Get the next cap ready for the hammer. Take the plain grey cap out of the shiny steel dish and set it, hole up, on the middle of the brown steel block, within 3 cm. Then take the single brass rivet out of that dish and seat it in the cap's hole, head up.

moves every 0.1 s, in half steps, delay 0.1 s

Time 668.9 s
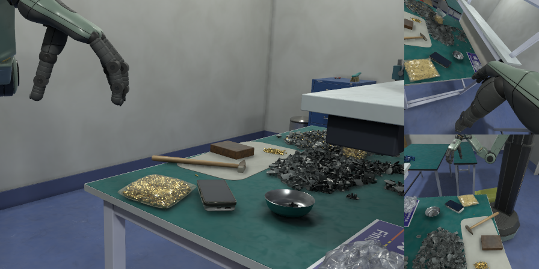C513 R448523425500600500600500504115t519487648i527625649m505626650r484626645e388521477

hold
Rm500498500
Ri497500500m500477498r500488501
Ri495500500m501448482r500451492
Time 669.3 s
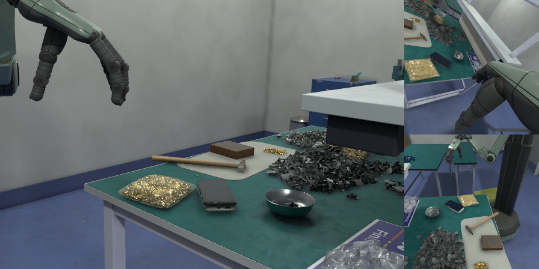C513 R448523425500600500600500504115t519487648i527625649m505619650r484623646e388521477

Ri493500499m502436455r502430465
Rm502454450r503441438
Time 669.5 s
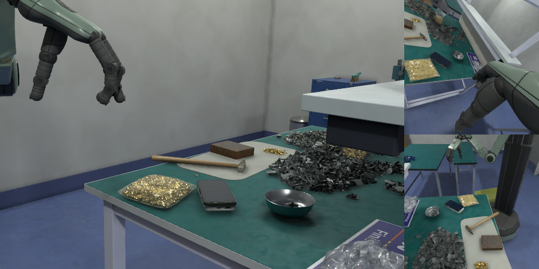C513 R448523425500600500600500504091t519487648i522623649m506572630r483575635e388521477

Rm502481465r504473445
hold
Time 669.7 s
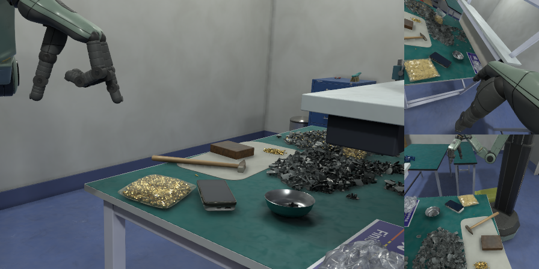C513 R448523425500600500600500504081t519487647i520621650m507553598r487548589e387521477

Rm500498492r500500491
Ri500501500m500499494
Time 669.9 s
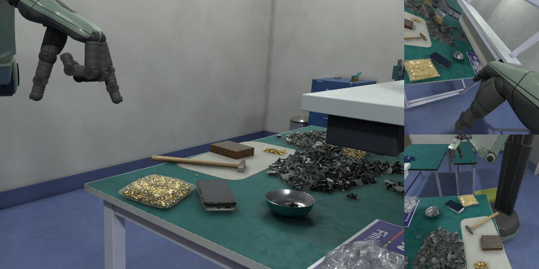C513 R448523425500600500600500504081t520487647i520621650m508553594r487548580e387521477

R512500505500502500500t500503501i500497500m500500496
R529500513499506501500t500507501i500494500
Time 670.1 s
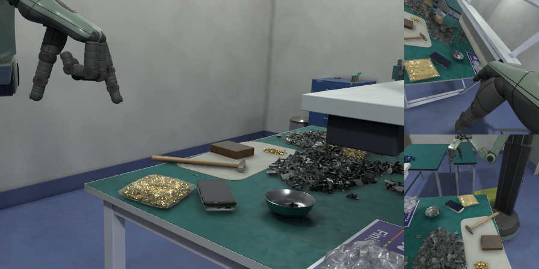C513 R449523426500600500600500503080t520487648i520620650m508552590r487548580e388521477

R548500521496512502500t500510501i500491500
R565498529496516502500t500511500i500490500
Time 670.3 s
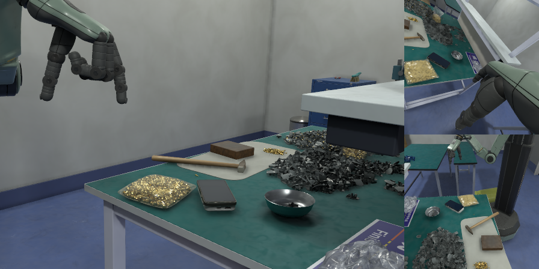C513 R454523428499600499600501499070t520494649i520614650m508553590r487548580e390522479

R575498533496518502500t500510500i500490500
R578498533494518500500t500510500i500490498
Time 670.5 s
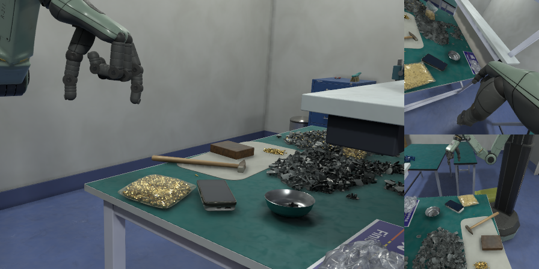C513 R463523431498600498600502492060t520501649i520607650m508553590r487548580e393521481

R578500533494518500500t500510500i500490492
R578500533496518499500t500510495i501490486
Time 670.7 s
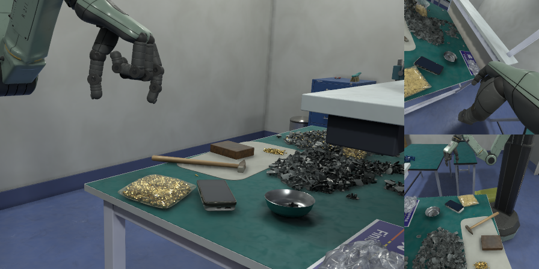C513 R472523434497600496599502485050t520507649i520599647m508553590r487548580e397521483

R578498533496518499500t501511488i502491483
R578498533494518500500t501510484i502491488
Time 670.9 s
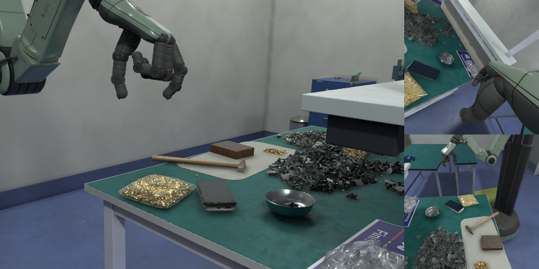C513 R480523438496600495598502478038t520515644i521592636m508553590r487548580e401520485

R578498533494518500500t501507487i501491495
R577500534494518500500t501507491i501490499
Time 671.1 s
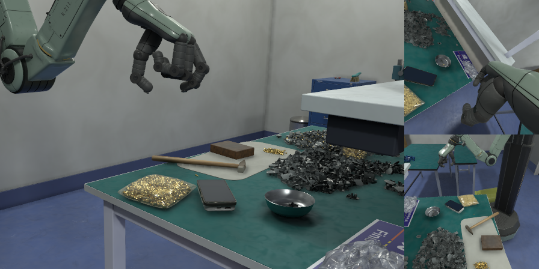C513 R489523441495600493596503471030t521521633i522587630m508553590r487548580e406519486

R577500534494518500500t501508495i501490500
R578500533494518500500t501510498i502489500
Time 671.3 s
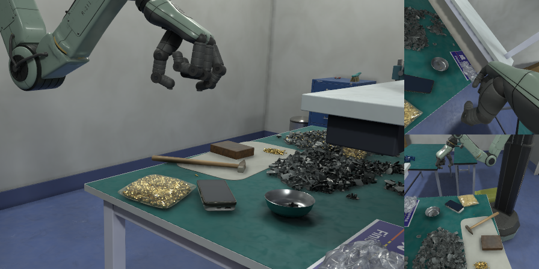C513 R498523445494599491593503464022t522525629i523580630m508553590r487548580e411517488

R578498533496518502500i501489500
R578498533497518500500t500506500i500495500
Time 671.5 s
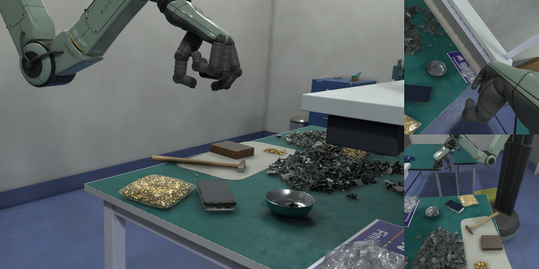C513 R506523448492599490591503458013t522531629i524573631m508553590r487548580e417515490

R578498533496518499500t500507500i500495500
R578500533494518500500t500509500
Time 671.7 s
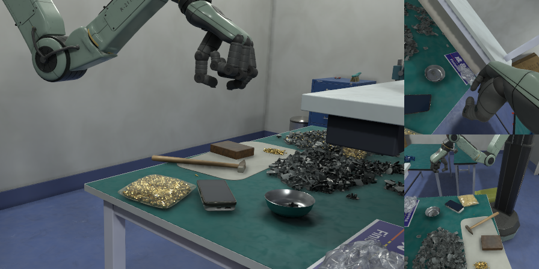C513 R515523452491599490587503451008t522535629i524571631m508553590r487548580e423512492

R578500533494518500500t500509500
R578500533494518500500t500500498i501496498m500500499
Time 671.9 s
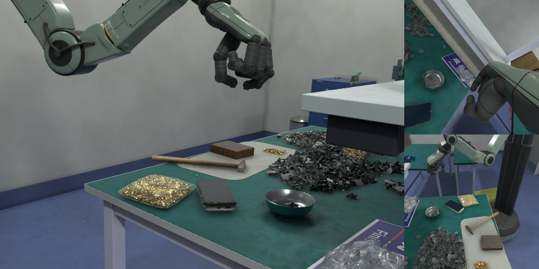C513 R524523455490599489584502445001t522541629i524569631m508553590r487548580e430507494

R578498533494518500500t501507495i502490495m500500497r500500497
R577498531494518500500t500499500i500501500m500500501r499500500
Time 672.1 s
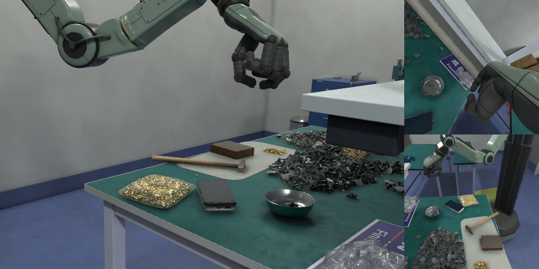C513 R533523459488598487579502439000t523541627i525565629m508553588r487548579e437502497

R577500531494516500500t500502502i499504502m500500501r500500501
R574500531497516500500t500499501i500502501r500500501
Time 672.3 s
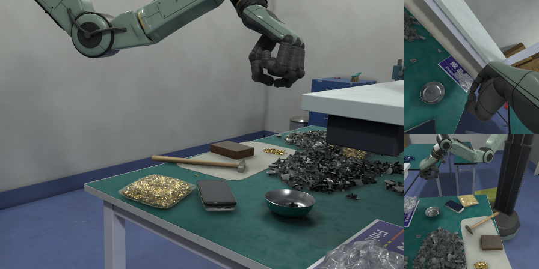C513 R541523462486598486575501434000t523542628i525567630m508552590r486548579e444496499

R564498525497514500500t500502501i500502501r500500501
R545498516497510500500
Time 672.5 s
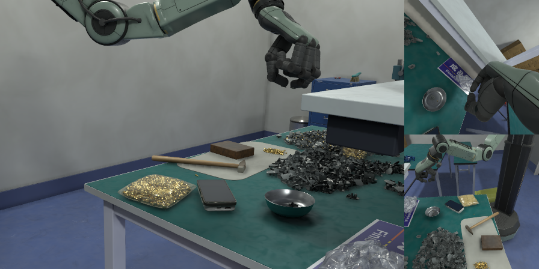C513 R548523465485598486571501430000t523543628i525567630m508552590r486548580e450489501

R525500509499506499500i499502501
hold
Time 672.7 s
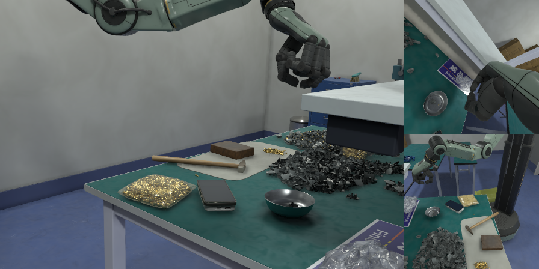C513 R552523467484598486569501428000t523544629i525569631m508552590r486548580e453485502

hold
hold
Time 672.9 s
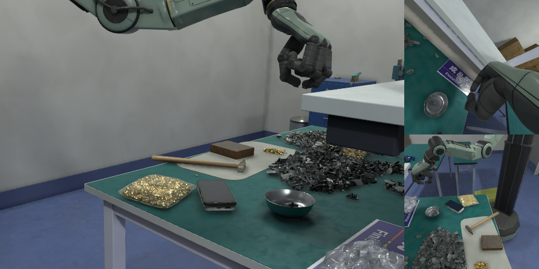C513 R552523467485598486569500428000t523544629i524569631m508552590r486548580e453485502

R500500500
R500502500
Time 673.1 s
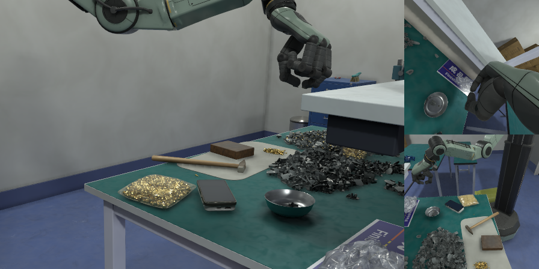C513 R552523467485598486569500428000t523544629i524569631m508552590r486548580e453486502

R500510500e500510500
R500520500e500522500
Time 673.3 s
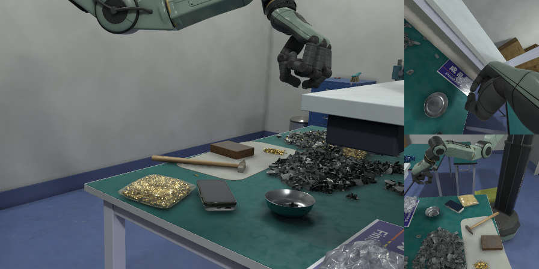C513 R552524467485598486569500428000t523544629i524569631m508552590r486548580e453486502

R500528500e500532500
R500536500e500538500
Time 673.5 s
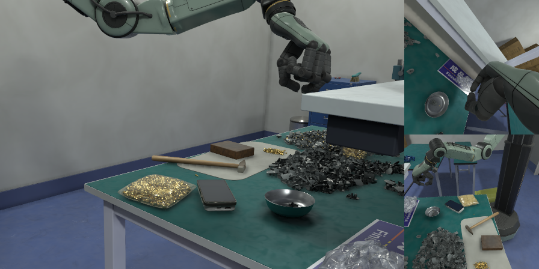C513 R552527467485598486569500428000t523544629i524569631m508552590r486548580e453490502

R500544500e499542501
R500552500e497544500
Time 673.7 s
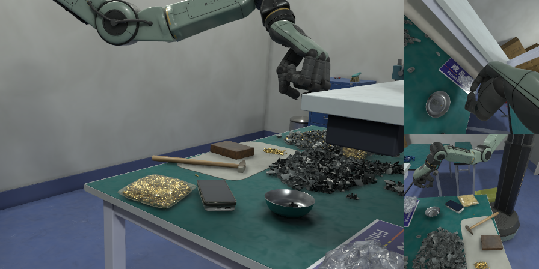C513 R552532467485598486569500428000t523544629i524569631m508552590r486548580e453495502

R500550500e499544501
R500546500e499544501
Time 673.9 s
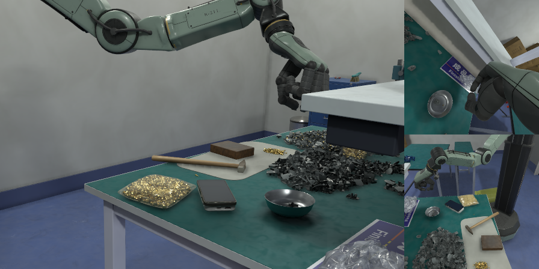C513 R552538467485598486569500428000t523544629i524569631m508552590r486548580e453499502

R500542500e500544500
R500544500e499544501
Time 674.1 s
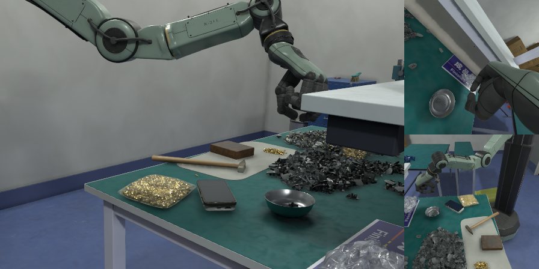C513 R552543467485598486569500428000t523544629i524569631m508552590r486548580e453504502

R500544500e499544501
R499544499e499544501
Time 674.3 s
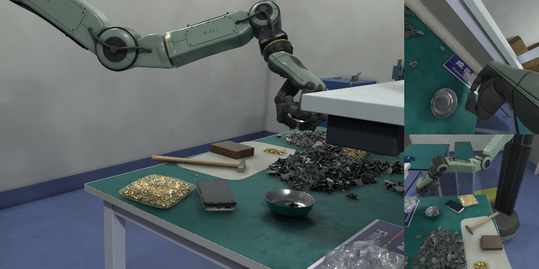C513 R552548467485598486569500428000t523544629i524569631m508552590r486548580e453509502

R500538500e500542500
R500538500e500542500
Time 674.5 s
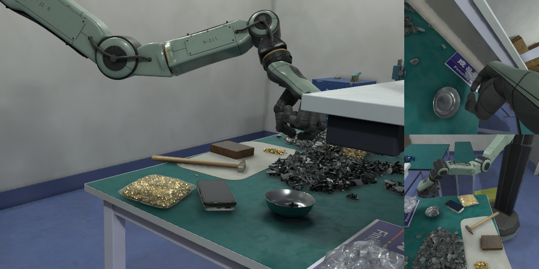C513 R552552466485598486569500428000t523544629i524569631m508552590r486548580e453514502

R500542500e499542501
R500544500e499542501
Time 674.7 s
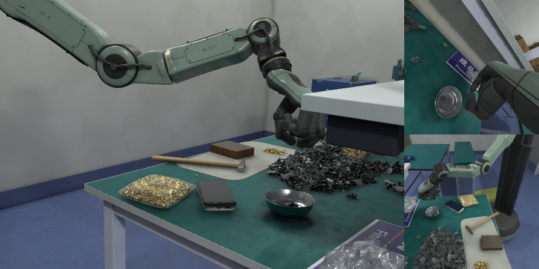C513 R552557466485598486569500428000t523544629i524569631m508552590r486548580e453519502

R500542500e499542501
R500540500e499542501
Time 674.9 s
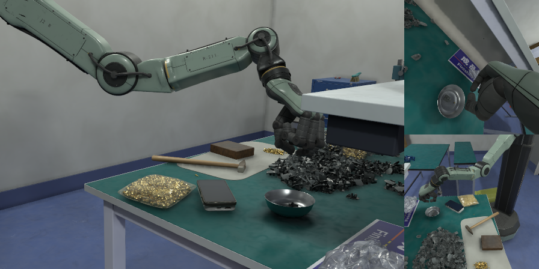C513 R552562466485598486569500428000t523544629i524569631m508552590r486548580e453523502

R500540500e499542501
R500542500e499542501
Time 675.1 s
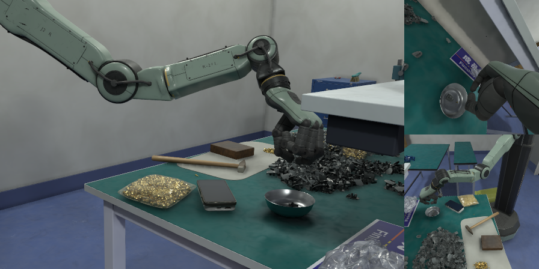C513 R552566466485598486569500428000t523544629i524569631m508552590r486548580e453528502

R500540500e500542500
R500540500e500542500
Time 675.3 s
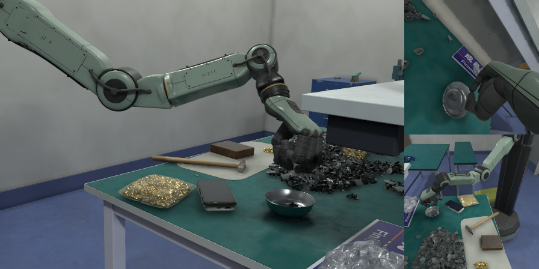C513 R552571466485598486569500428000t523544629i524569631m508552590r486548580e453533502

R500540500e499542501
R499542501e499542501
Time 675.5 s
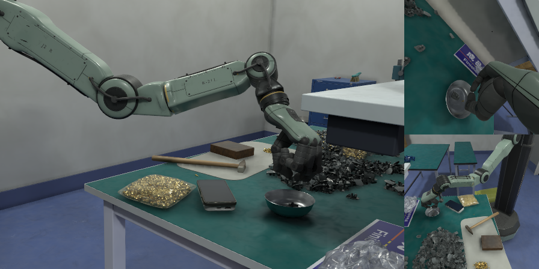C513 R552576466485598486569500428000t523544629i524569631m508552590r486548580e453537502

R500538500e500540500
R500530500e501538501
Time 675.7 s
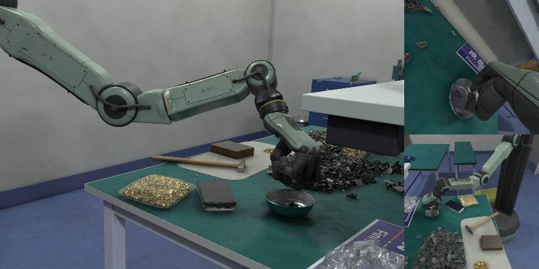C513 R552580467485598486569500428000t523544629i524569631m508552590r486548580e453542502

R500518500e501528501
R500508500
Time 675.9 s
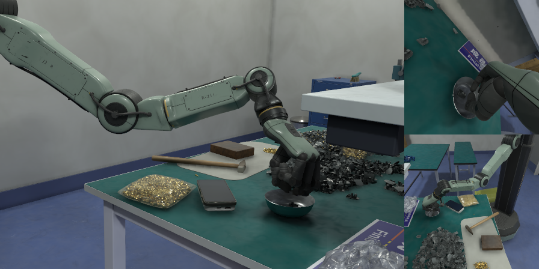C513 R552582467485598486569500428000t523544629i524569631m508552590r486548580e453545502

hold
hold
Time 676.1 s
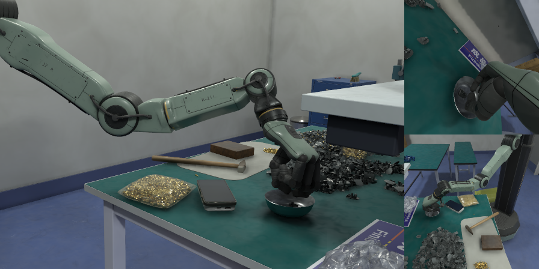C513 R552582467485598486569500428000t523544629i524569631m508552590r486548580e453545502

hold
R500504500
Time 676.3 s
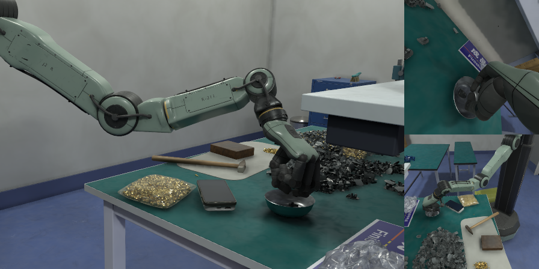C513 R552582467485598486569500428000t523544629i524569631m508552590r486548580e453545502

R500512500
R500520500
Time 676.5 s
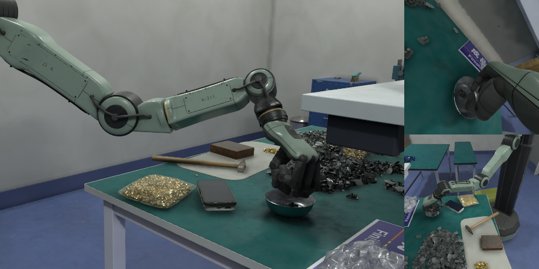C513 R552583467485598486569500428000t523544629i524569631m508552590r486548580e453546502

R500520500
R501516499
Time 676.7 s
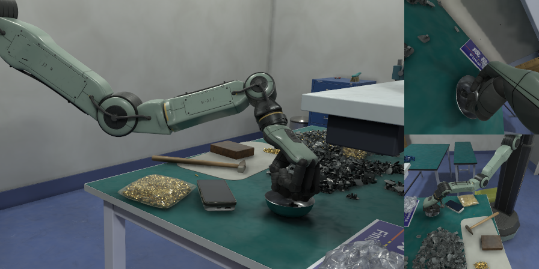C513 R552586466485598486569500428000t523544629i524569631m508552590r486548580e452546502

R501514499
R500512500
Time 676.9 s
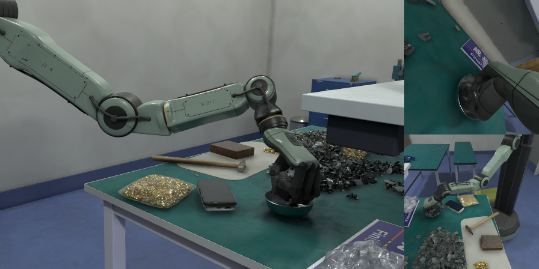C513 R552587466485598486569500428000t523544629i524569631m508552590r486548580e452546502

R499508501
hold
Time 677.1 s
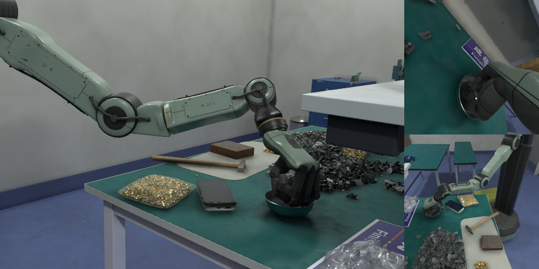C513 R552588466485598486569500428000t523544629i524569631m508552590r486548580e452546502

hold
Rt499502500i500498500
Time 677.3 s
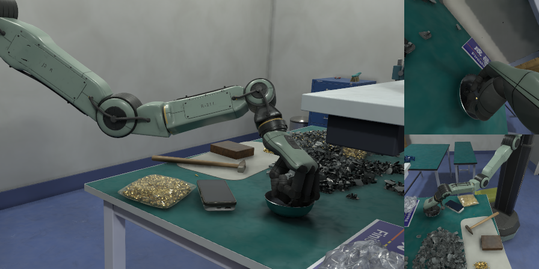C513 R552588467485598486569500428000t523544629i524569631m508552590r486548580e452546502

Rt500505500i501495500
Rt500505500
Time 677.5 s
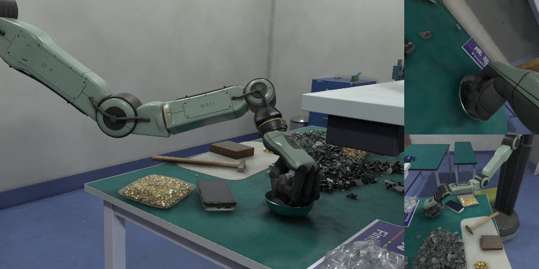C513 R552588466485598486569500428000t522546629i525567631m508552589r486548580e452546502

Rt500500499i500499500
Rt500501498i500498498m500500499r500500498
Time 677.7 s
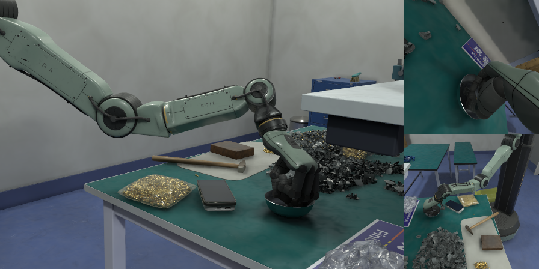C513 R552588466485598486569500428000t522547629i525566632m508552589r486548580e452546502

Rt500503497i500497497m500500496r500500496
R500500500
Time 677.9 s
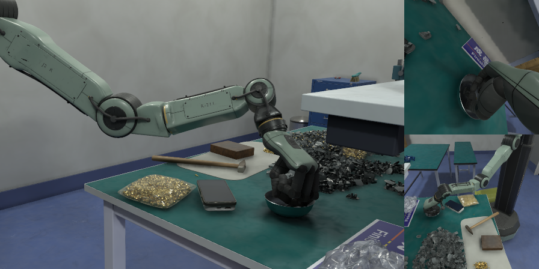C513 R552588466485598486569500428000t522547628i525566631m508553588r486548578e452546502

R500492500t501503499m500500496r500500496
R500480500m500500496r500500497
